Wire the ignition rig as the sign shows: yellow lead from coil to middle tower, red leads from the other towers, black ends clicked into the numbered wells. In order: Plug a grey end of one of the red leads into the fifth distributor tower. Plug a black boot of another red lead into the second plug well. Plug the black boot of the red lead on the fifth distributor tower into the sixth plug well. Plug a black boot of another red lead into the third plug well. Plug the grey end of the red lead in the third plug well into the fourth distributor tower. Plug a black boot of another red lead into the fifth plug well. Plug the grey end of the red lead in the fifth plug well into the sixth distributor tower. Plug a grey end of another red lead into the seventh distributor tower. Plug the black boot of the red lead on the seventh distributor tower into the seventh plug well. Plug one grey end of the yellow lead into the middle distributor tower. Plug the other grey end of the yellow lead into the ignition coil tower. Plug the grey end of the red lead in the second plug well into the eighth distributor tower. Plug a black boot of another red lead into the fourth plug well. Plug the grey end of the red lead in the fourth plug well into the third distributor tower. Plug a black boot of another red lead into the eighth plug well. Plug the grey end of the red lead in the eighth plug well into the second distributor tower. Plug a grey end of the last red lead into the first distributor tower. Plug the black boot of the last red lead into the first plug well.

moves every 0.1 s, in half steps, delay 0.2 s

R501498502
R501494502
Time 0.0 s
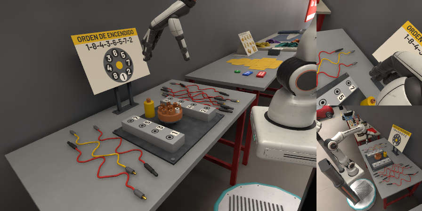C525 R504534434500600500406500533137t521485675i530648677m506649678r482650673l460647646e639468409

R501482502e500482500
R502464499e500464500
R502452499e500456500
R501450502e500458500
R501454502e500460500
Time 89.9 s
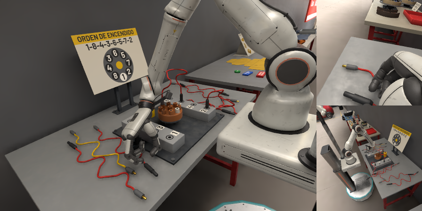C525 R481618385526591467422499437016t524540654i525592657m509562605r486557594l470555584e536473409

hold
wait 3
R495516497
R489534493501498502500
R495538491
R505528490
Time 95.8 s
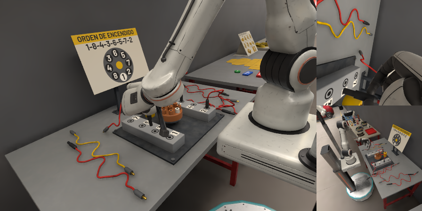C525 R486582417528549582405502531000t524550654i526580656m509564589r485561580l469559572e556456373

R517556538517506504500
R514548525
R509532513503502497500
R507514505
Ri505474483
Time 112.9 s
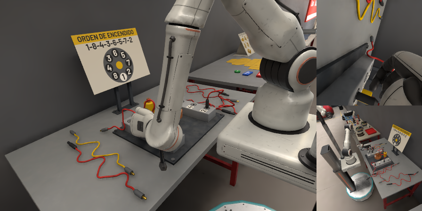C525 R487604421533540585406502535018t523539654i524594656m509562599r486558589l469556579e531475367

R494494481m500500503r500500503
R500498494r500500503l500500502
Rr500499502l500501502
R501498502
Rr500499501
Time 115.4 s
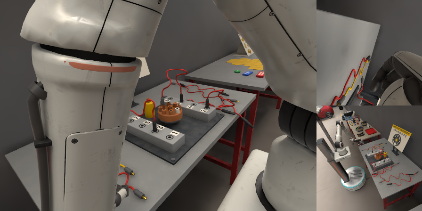C525 R459602346533540585407502536016t524541655i524593656m509562605r486557594l469555584e505474293

hold
hold
hold
R495490531495508507500
R486480567492518515500
R477472596488530523500
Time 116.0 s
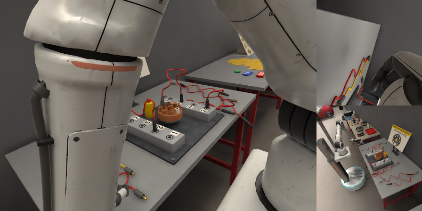C525 R458602346534541585407502536016t524541655i524593656m509562605r486557594l469555584e505474295

R472464608485536529500
R471462614485538531500
R475462609486540533500
R475464603486540533500
R474466601486538536500
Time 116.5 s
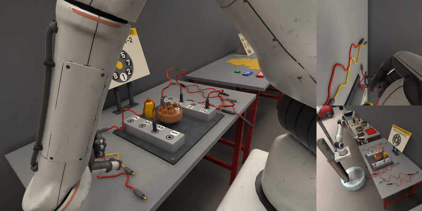C525 R451594375547563562427487567016t524541655i524593656m509562605r486557594l469555584e507469314

R475470600486538536500
R477472596485538534500
R477476593485536534500
R477478596485536534500
R476482595485536534500
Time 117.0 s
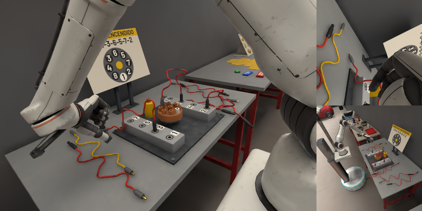C525 R443588401541585533463482591016t524541655i524593656m509562605r486557594l469555584e510470329

R476486592483536536500
R474492596483536536500
R473500594482534534500
R468510595480534535500
R466522595482534534500
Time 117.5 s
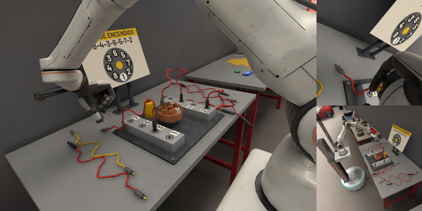C525 R435587426519598505502495600016t524541655i524593656m509562605r486557594l469555584e508477344

R461540596482536534500
R462558585485534531500
R472568556490522522500
R483572523496510511500
R491556502502504506500
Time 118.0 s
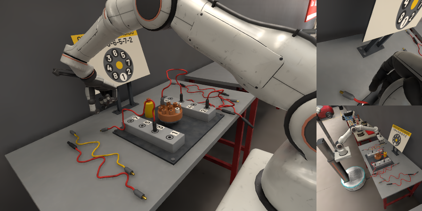C525 R424598447492599487529515594016t524541655i524593656m509562605r486557594l469555584e502500362

R495540497
R499520496501500502500
hold
hold
hold
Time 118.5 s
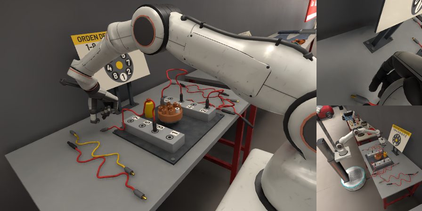C525 R422610448489598486532517593016t524541655i524593656m509562605r486557594l469555584e500505364

hold
hold
R502498499
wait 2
R508520503
R515540508
R518550511500502500500
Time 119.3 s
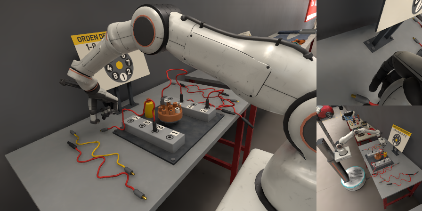C525 R422610448488598487531516594016t524541655i524593656m509562605r486557594l469555584e500506364

R515544511
R510540505
R503530500
R500520497
R500510497
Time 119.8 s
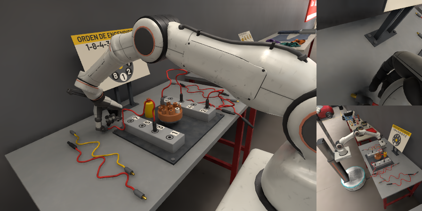C525 R425623451489598486532517593016t524541655i524593656m509562605r486557594l469555584e499512367

R502504499
hold
hold
hold
Rt500505500i500495500
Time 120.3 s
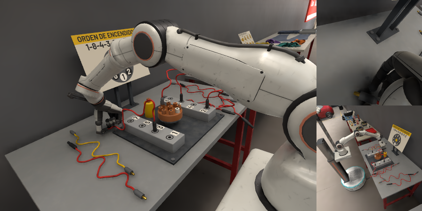C525 R424625450489598487532516593016t524541655i524593656m509562605r486557594l469555584e499513367

hold
hold
Rt500502500i501495500
hold
Rt500502500i501495500
Rt500503500i500495500
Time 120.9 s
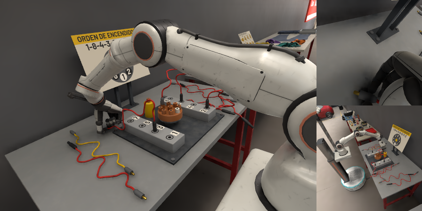C525 R424625450489598487532516593007t525546655i525586657m509562605r486557594l469555584e499513367

Rt500503500i500495500
Rt500503498i500496498
Rt502514493i503486492m500500497r500501497l501501497
Rt503524487i505477485m500499495r500500496l501501496
Rt504529485i506473483r500500496
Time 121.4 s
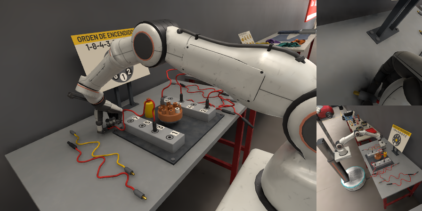C525 R424625450489598487532516593002t525549654i526582656m509562604r486557593l470556584e499513367

Rm500500495r500500496l501501496
Rm500500495r500500496
Rr500500496l501501497
Rm500500496r500501496l500501497
Rm500500496r500501496l500501497
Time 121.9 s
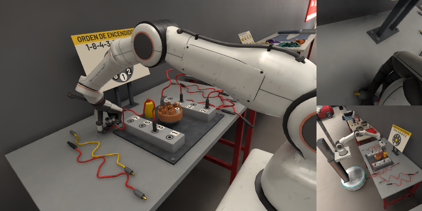C525 R424625450489598487532516593000t524550653i526581655m509561596r486557587l470557578e499513367

Rt504525488i505477486m500500498r500500498l500500499
Rt502514494i502488493m500500503r500499503l501499502
Rt501500499i500501499m499500510r499499509l500500505
Rt500496501i499506501l500499505
Rt500495501i499506501m500500507
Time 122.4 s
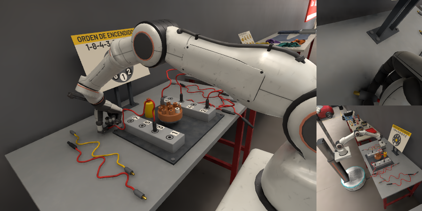C525 R424625450489598487532516593001t524550654i526582656m509561597r486557587l470557578e499513367

Ri499505501r500500503l500500502
Ri500502500m500501503l500500502
Rl500500502
R502496499t500501500i500499500
R502494499t500501500r500501500l501499501
Rl501499501
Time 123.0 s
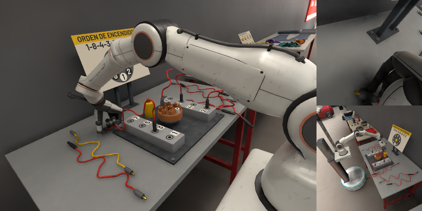C525 R424625450489598487532516593009t524545654i525589657m509562605r486556594l469557583e499513367

R503496500
Rl500499501
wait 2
Rt500504500i501494500
Rl501500500
Rt500504500i501494499
Rt500499500i500499499
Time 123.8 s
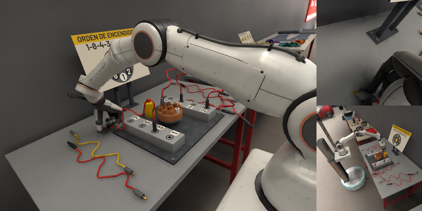C525 R424625450489598487532516593005t524547655i525586657m509562605r486557594l469555584e499512367

Rt501509495i501489494m500500498r500500498l500501498
Rt503520489i504480488m500499495r500500496l501500496
Rt504529484i506473483r500500496l501501496
Rm500500495r500500496l501501496
Rt504527486m500500495r500500496l501501496
